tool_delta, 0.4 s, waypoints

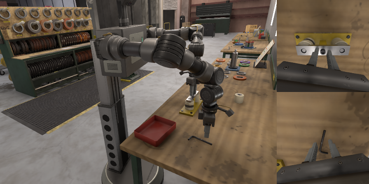R 295 531 684, -1 100 1, -32 0 -95, 35. L 333 487 1047, 0 100 0, 72 0 69, 27. Base. Camera 592, -3 40 92, 100 7 0

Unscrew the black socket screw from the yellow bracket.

R500500500500500444500 L500500500500500558500 B500500500
